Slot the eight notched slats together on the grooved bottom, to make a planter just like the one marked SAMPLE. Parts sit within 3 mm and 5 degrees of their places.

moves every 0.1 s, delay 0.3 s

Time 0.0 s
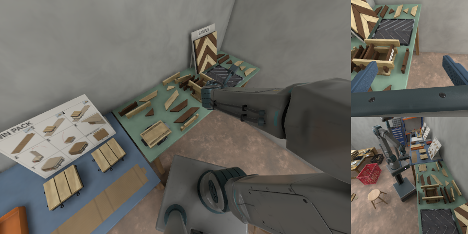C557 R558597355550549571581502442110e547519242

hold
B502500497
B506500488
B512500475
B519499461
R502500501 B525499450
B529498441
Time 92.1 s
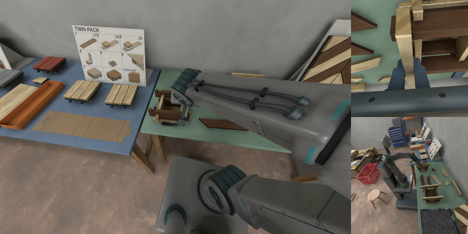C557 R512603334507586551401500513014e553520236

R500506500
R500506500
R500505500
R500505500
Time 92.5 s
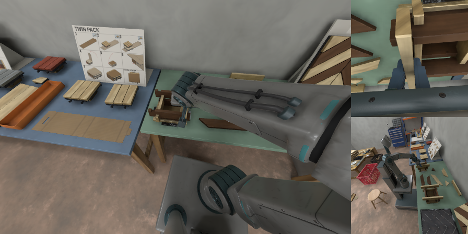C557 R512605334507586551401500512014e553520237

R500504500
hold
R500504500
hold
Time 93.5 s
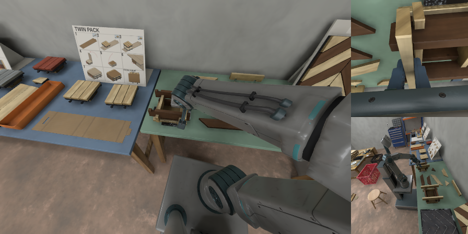C557 R512607334507586551401500512038e552520237

R500491500
R501482501499500500500
R504475505499499500500
R509474510498496499500
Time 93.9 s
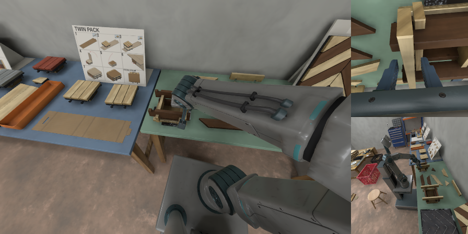C557 R512606334507586551401500512038e553520236

R514478516496494498500
R521487523494491497500
R527494529493489497500
R533499533492487496500
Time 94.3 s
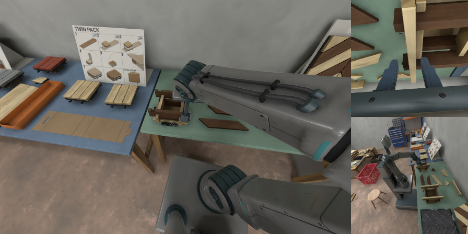C556 R515596337505587549400501509038e555521236

R536500536491485495500
R539501536491484493500
R541501535491484493500
R542501534492484492500
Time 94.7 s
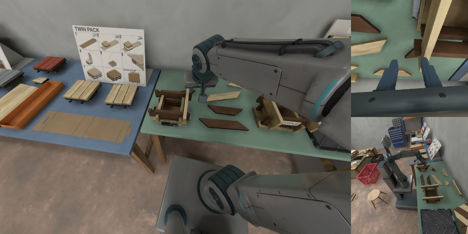C556 R528594351502593538401507488038e552519247

R542501533493484492500
R543500531493484492500
R544500530493485491500
R546500530494485490500
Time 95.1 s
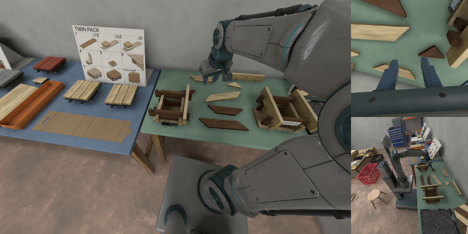C557 R545594366504596527408514464038e545519264

R546500529495484490500
R547500527495484490500
R548500526496484489500e500513537
R549500525497484489500
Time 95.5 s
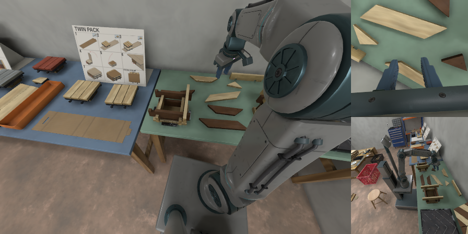C557 R562594377510597520418520446038e541522282

R549499525498485489500
R551499524498485489500
R551500523499484489500
R552501522500484489500
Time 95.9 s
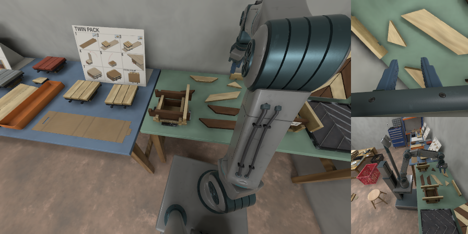C557 R584594390522596518440528425038e542528297

R552503520500485488500
R551509519501485488500
R549516518502486489500
R543524515502488491500
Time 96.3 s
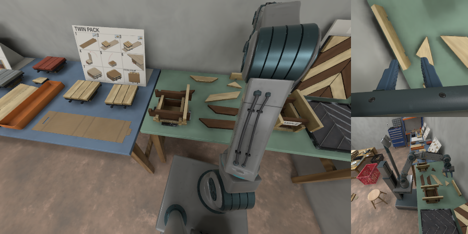C557 R606595400532592523463534414038e549534307

R535529512502490493500
R525529508502492495500
R517526505501495496500
R508520503501497498500e501506507
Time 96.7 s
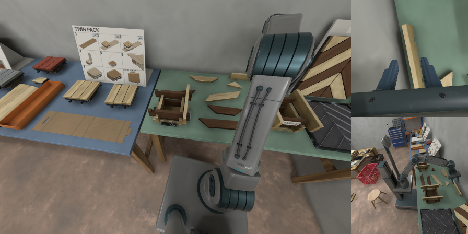C557 R623602406538588530482538409038e557539313

R502514501e498503504
R499507500e499501501
hold
hold
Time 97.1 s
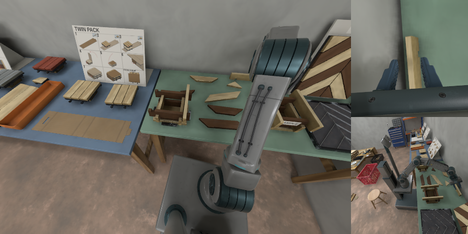C557 R629612408540585534490540409038e559542316

hold
hold
R501504501
R501509503
R501515505
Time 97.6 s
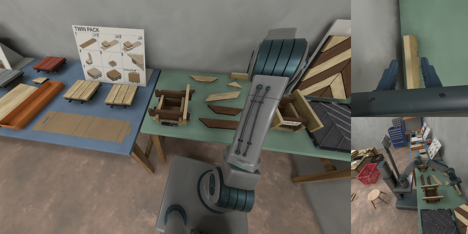C557 R629613408540585534490541409038e559542316

R501518506
R501518507
R501516507
R500512505
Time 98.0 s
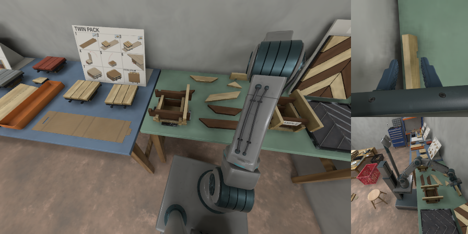C557 R629620410540585534490541409038e560544318

R500507503
R500503502
hold
hold
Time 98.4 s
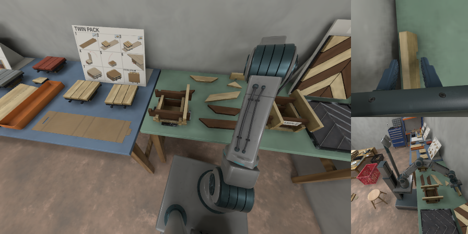C557 R629624412540585534490541409038e561547321

R500500500500500500462
hold
hold
hold
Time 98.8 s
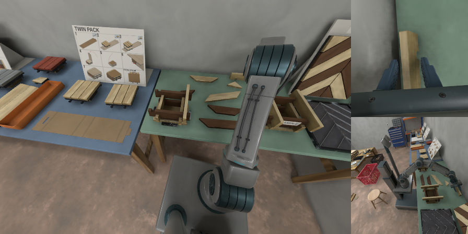C557 R629624412540585534490541409019e561547321

hold
hold
R500493500
R499485499
R495475497500499500500
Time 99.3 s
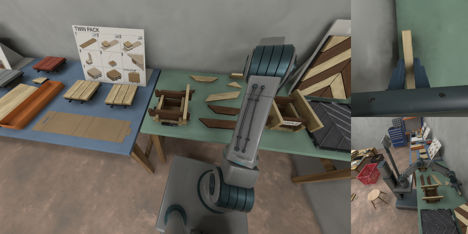C557 R629625412540585534490541409014e561547321

R489467496499497500500
R480459494499495500500
R473455491498492500500
R467456487497490500500
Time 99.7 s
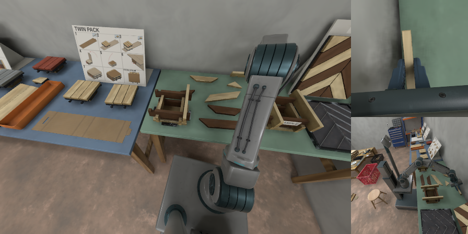C557 R628617411539585534491540409014e560544318

R462460485497489500500
R455467484496488500500
R452473483496486500500
R449482482495485500500
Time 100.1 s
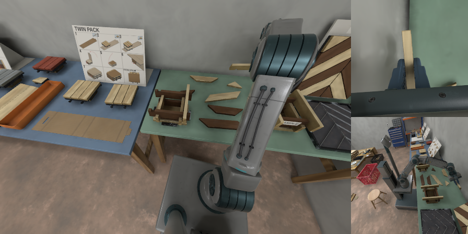C557 R616599407535586536503538407014e555534306

R447489481495485500500
R445495481496484500500
R445499480496484499500
R445500480496484499500
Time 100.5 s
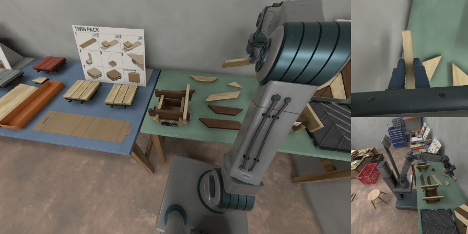C557 R593589398528589537524531408014e549527293

R446501480495484498500
R446500480496484498500
R445500480496484498500
R446500480496484498500
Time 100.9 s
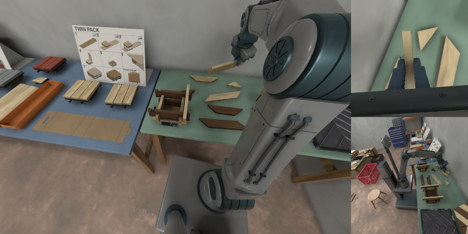C557 R573589391521590538543526414014e546522281

R446501480496484498500
R446500480496484498500
R446500480497484497500
R446500480497485497500
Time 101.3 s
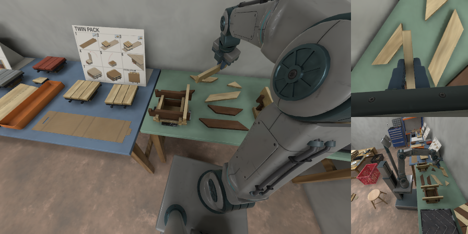C557 R547589381515591538566519427014e543520272

R446500480497485497500
R446500480497484497500
R446500480497484497500
R446500480498484497500
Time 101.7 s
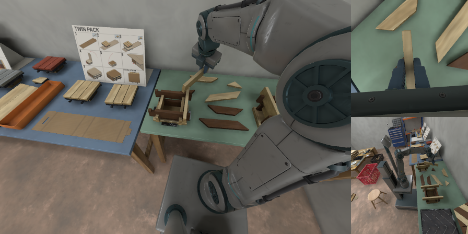C557 R527589373512592537580513441014e542519267

R446500481498484496500
R448500481498484496500
R450501482498485497500
R457505483499487497500
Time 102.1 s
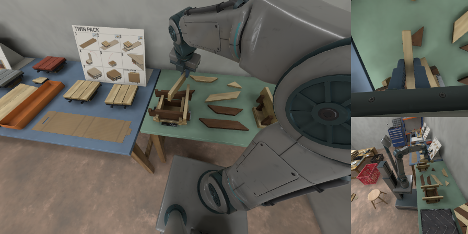C557 R502589364508593536593506464014e539519266

R464509486499489498500
R473514490499492498500
R482517494500495499500
R491516497
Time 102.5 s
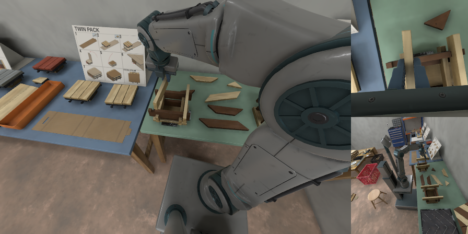C557 R485590357506593536598501481014e536520268

R498511499500499500500
R500506500
hold
hold
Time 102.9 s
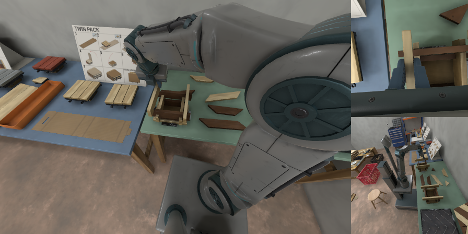C556 R479597355505593536599500487014e534520271

hold
hold
R501500502499500500500
R500501504498501500500e495501504
R500503505497501500500e494501505
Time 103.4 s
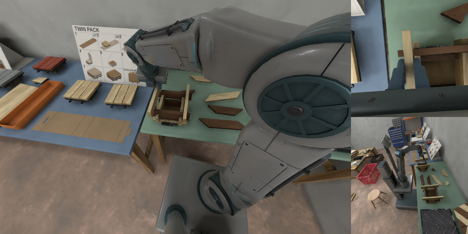C557 R478598355505593536599500487014e534520271

R499503502
R501504501
R501505500
R500505500
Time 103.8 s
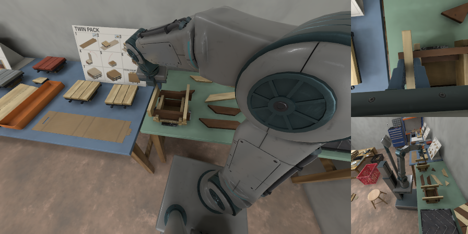C557 R478599356505594533599499486014e532521272

R500505500
R500505500
R500505499
R500505499
